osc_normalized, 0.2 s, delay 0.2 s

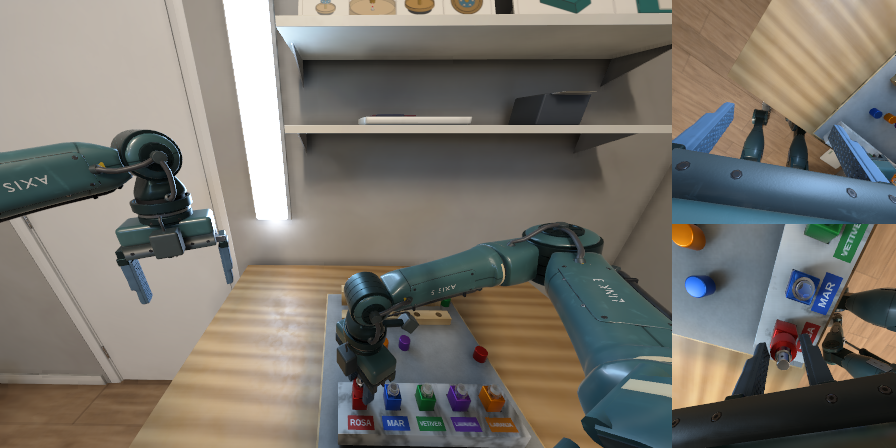R 338 -189 101, 0 0 -100, -99 -11 0, 36. L 492 62 304, 0 0 -100, 0 -100 0, 110. Base. Camera 114 -38 547, 84 -37 -40, -41 -91 0

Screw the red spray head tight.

[-0.002, -0.003, 0.001, 0.000, -0.001, 0.659, 0.34, 0.000, 0.000, 0.000, 0.000, 0.000, 0.000, -1.00, 0.000, 0.000, 0.000]
